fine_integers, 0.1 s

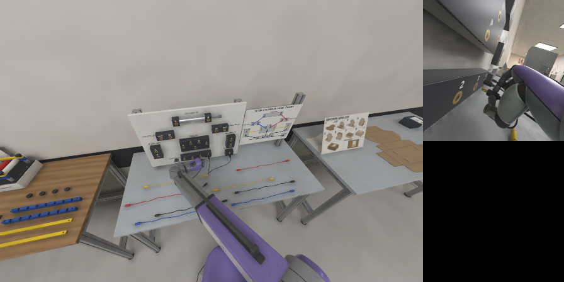R 648 394 79, 62 -28 -73, 37 -72 59, 0, tips 20 36 103, 19 60 105, 7 33 70, -8 29 64, -17 31 56. Base. Camera 36 191 920, 70 15 -70, 21 -98 0
64802,39425,7916,24187,7711,7437,0,1995,3618,10340,1892,5953,10474,684,3264,6983,-782,2893,6407,-1686,3080,5615,0,0,0

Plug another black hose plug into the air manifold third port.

64808,39426,7908,24187,7715,7436,0,2003,4134,9998,1994,5335,10161,683,3271,6983,-825,2841,6294,-1633,3077,5695,2,3,1
